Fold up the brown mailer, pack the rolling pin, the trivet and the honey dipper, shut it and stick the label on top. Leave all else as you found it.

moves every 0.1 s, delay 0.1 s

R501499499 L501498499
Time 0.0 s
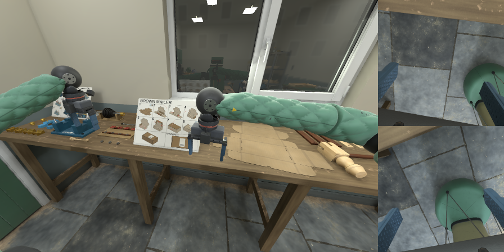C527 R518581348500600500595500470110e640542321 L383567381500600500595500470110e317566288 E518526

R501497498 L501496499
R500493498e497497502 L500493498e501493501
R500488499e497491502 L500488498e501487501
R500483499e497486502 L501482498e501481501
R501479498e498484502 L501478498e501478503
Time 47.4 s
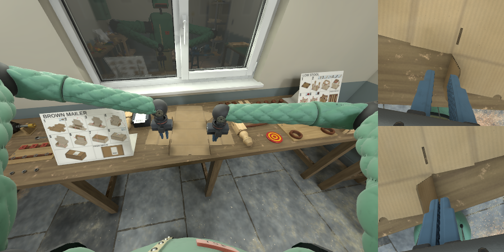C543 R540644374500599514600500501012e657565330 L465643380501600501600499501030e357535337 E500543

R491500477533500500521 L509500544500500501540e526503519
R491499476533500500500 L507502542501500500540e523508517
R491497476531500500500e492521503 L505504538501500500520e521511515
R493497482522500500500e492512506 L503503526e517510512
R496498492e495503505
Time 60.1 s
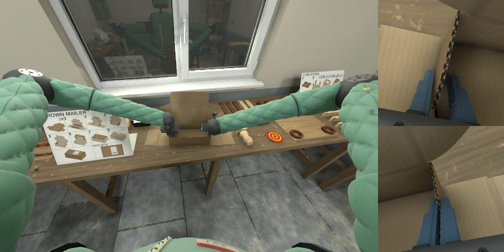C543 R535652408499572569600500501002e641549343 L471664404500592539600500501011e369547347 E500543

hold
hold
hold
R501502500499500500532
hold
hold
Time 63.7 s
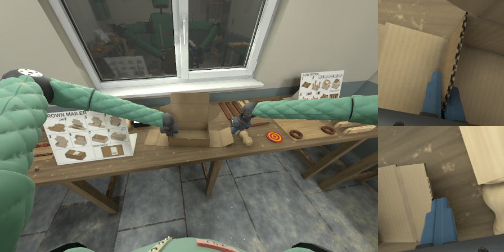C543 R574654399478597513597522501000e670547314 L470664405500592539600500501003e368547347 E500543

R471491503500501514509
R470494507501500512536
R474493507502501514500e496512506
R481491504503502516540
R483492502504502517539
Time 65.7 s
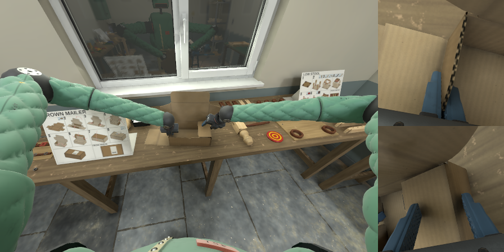C543 R531645404466583543592538499055e658556329 L471663404500592539600500501003e369546346 E500543

R500514499499500481485
R502515499499500482500
R501518498499500483490
R506523499499500487484e477504518
R508527499499500492490e485509511
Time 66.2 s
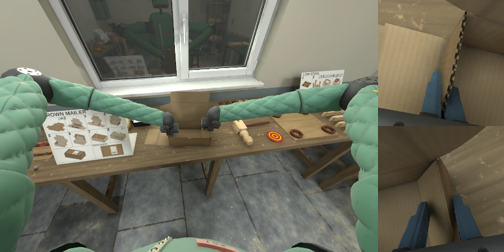C543 R533652405496590543600505498027e644550341 L470663405500592539600500501003e369546347 E500543

R508522499499500496481e494510505
R509511498e499506501
hold
R503506498
R502509498
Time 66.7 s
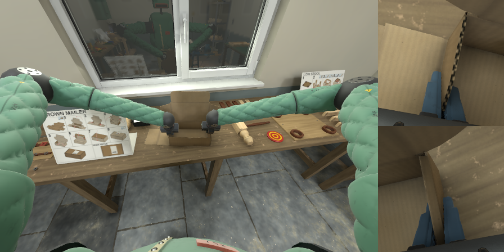C543 R535657405500590543600500499009e642551343 L471663404500592539600500501003e370546347 E500543

R502514498
R502519498
R502524498
R502528498499500500508
R503530498
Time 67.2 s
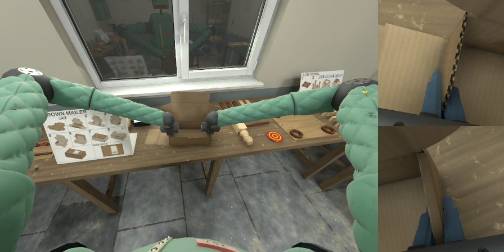C543 R535659406500590544600500499009e641553345 L470663405500592539600500501003e370546348 E500543

R502525500
R503521501
hold
hold
hold
hold
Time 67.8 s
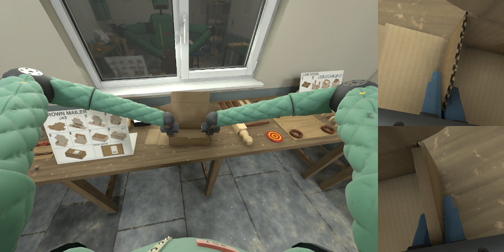C543 R535661405501592539600500499009e641554345 L471663406500592539600500501003e370546348 E500543

R502509502504500500504e497505502 L500504500502500500533
R501500502 L500501499
R501499502 L500483491
R501500500 L500462481e489480492
L500448476e489472490
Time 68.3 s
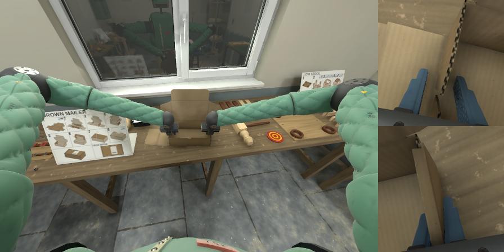C543 R535661404501592540600500499009e641553343 L470659401500592540600500501036e368545345 E500543

R503500498 L500450476e492475491
R513501498 L500469485
R523502499 L501489495
R528502499e516500488
R529502499 L499500500498500500500
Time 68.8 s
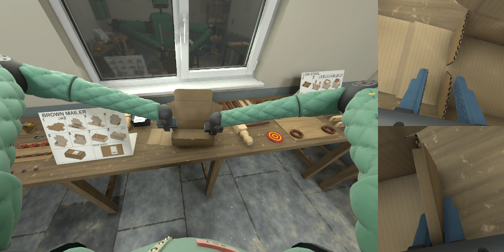C543 R542661404501591541600500498009e645553341 L471642394500591541600500501036e363534341 E500543

R529502499 L489500498488501501500
R529501499 L480499497478501501465
R529501498e516502486 L477499496473501500500e497497498
R528501498e514501487 L478499496474502500500e500502501
R528502499e514502486 L487499498484501500500e504505504
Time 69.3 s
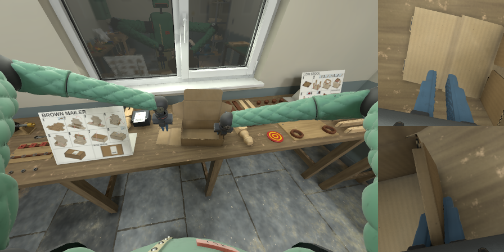C543 R556661403501591541600500498009e655551332 L462643393500600510600500499004e361532338 E500543

R527503499 L496500498
R518504500502500499500 L500499498499500500500
R508506500502500497500
R502507500
L499500500
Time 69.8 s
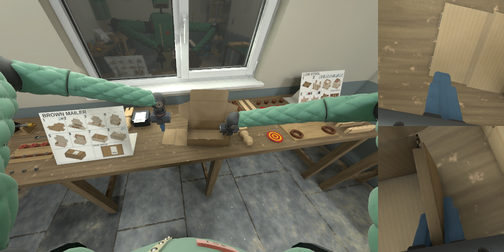C543 R564661404502592540600499498009e660550327 L460643393500600500600500498000e360532339 E500543

hold
hold
hold
hold
L489511513500504500500
R502506500 L478524525500508500500
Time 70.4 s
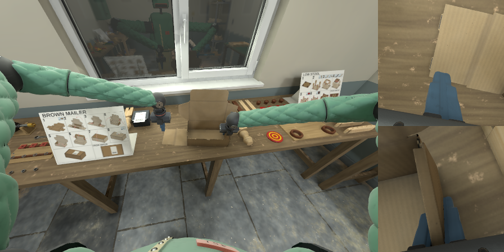C543 R565661404502592540600499498009e660550327 L460643394500600500600500498000e360532339 E500543

L479535523500507500500e505523507
L487540515500504500500e510523510
L495532506501502500500
L499523501
L500515499
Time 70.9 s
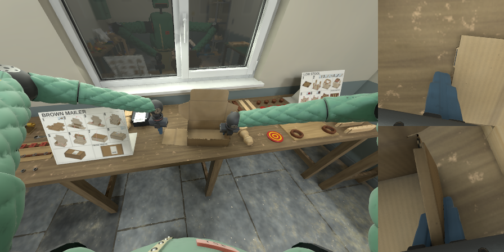C543 R565661403502592540600499498009e661550326 L452661403500600500599500489000e362542341 E500543

L501510498
L506503499
L511501499501500500500
L510498499508500499500
L507494499514500498500e493504495
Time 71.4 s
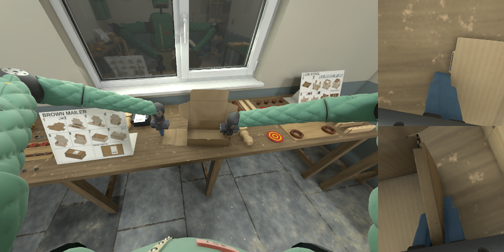C543 R565661404502592540600499498009e661550327 L455665403500600502599501488000e364545343 E500543

L507485498510498493500e480513486
L509476498503497487500
L513473498499497483500
L518476498498497482500
L522479497498497483500
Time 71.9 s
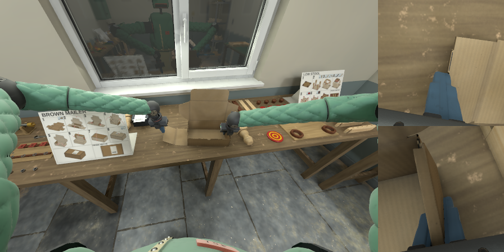C543 R565661404502592540600499498009e661550326 L458655403517598513598483494000e353547335 E500543

L526483498498497483512
L530490499499498485500e502513502
L530493501500499487540
L527492502501499485540
L520493502503498482538
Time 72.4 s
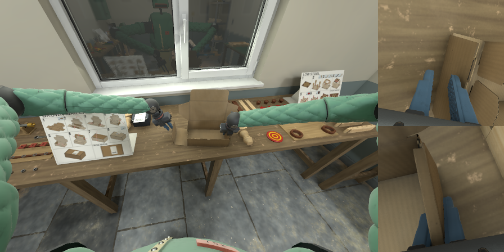C543 R565661404502592540600499498009e661550327 L472649403543590512590457498032e350552332 E500543

L518494503504497481500
L520497502505497481504
L524497502506495483500e502523499
L527497501507493486496e505516503
L528495500507493493500e512505511
